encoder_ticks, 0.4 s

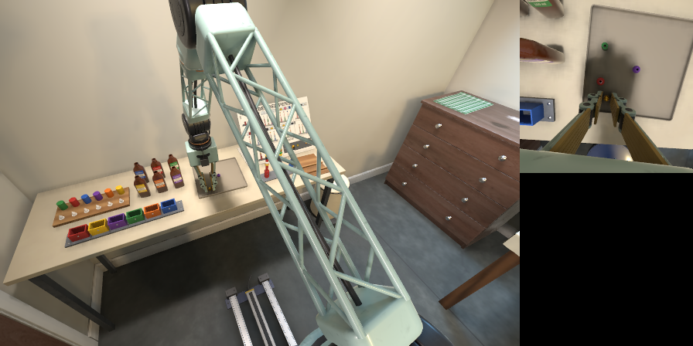R joints -7 53 94 0 32 10, 859 107 32, 0 0 -100, -5 -100 0, 22. Torso joints 146. Camera 57 178 803, 69 -28 -67, -38 -92 0
1965,2657,3123,2051,2415,2161,22,146

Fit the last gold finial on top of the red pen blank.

1965,2656,3125,2048,2410,2164,6,146
